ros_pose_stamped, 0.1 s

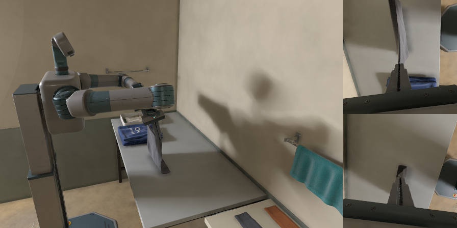R 543 -127 270, 24 0 -97, -97 1 -24, 4. L 546 122 270, 24 0 -97, -97 0 -24, 3. Base. Camera 134 -1294 900, 36 86 -36, 92 -38 2
right_pose: {position: {x: 0.5433, y: -0.1275, z: 0.2703}, orientation: {x: -0.700, y: 0.704, z: -0.087, w: 0.086}}
right_gripper: {position: 0.0042}
left_pose: {position: {x: 0.5456, y: 0.1225, z: 0.2698}, orientation: {x: -0.700, y: 0.703, z: -0.086, w: 0.087}}
left_gripper: {position: 0.0028}
base: {forward: 0.0000, left: 0.0000, turn_left: 0.000}

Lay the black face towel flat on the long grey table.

right_pose: {position: {x: 0.5105, y: -0.1270, z: 0.2385}, orientation: {x: -0.697, y: 0.707, z: -0.084, w: 0.080}}
right_gripper: {position: 0.0000}
left_pose: {position: {x: 0.5127, y: 0.1230, z: 0.2379}, orientation: {x: -0.701, y: 0.704, z: -0.082, w: 0.082}}
left_gripper: {position: 0.0000}
base: {forward: 0.0001, left: 0.0000, turn_left: -0.001}
